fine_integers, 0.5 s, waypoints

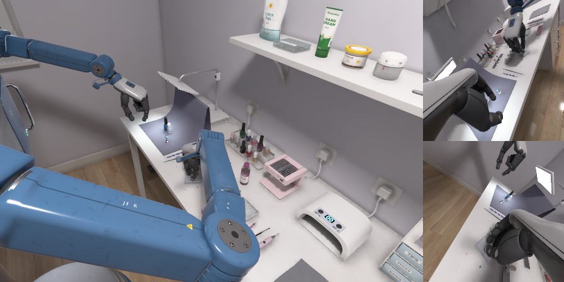R 655 13 41, 2 0 -100, 16 99 0, 4, tips 22 54 176, 34 82 178, 9 78 176, -14 57 94, -30 56 85. L 570 392 151, 1 1 -100, -82 57 0, 19, tips 21 -38 176, 22 -95 178, 9 -62 105, -14 -57 93, -30 -56 84. Camera 263 -665 779, 47 66 -59, 83 -56 3
65477,1254,4102,2457,31108,4,433,2192,5427,17611,3384,8160,17831,867,7818,17650,-1373,5669,9388,-3031,5554,8474,57013,39160,15062,-14467,27763,3,1937,2133,-3780,17640,2178,-9518,17770,906,-6176,10506,-1394,-5685,9336,-3022,-5592,8417

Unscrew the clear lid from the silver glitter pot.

65759,1078,2781,-8387,30191,11,1329,1895,5379,17574,3290,7989,17739,959,9680,18444,-1377,5673,9402,-3005,5555,8473,57087,39194,15022,-14577,27699,-31,2011,2151,-3702,17652,2159,-9474,17760,923,-6110,10450,-1400,-5691,9327,-2983,-5591,8416
